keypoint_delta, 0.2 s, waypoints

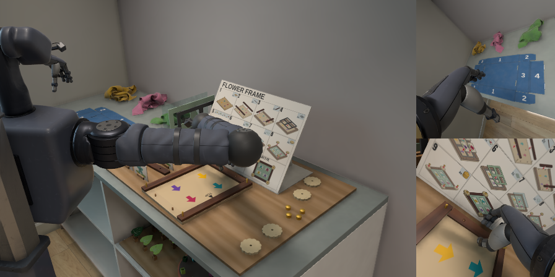R 35 687 1172, 2 100 -3, 74 1 67, 33, tips 15 22 125, 24 70 125, 6 70 125, -10 43 59, -22 40 54. L -603 448 1446, 0 100 0, -18 0 -98, 96, tips 15 12 123, 21 -106 124, 4 -106 125, -13 -107 122, -28 -104 102. Base. Camera 748, -2 44 90, 100 5 0

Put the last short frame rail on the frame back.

R487495501509499497491499503t500501500i500500500m500501500r500498503l501498503 L500500500 B500500500
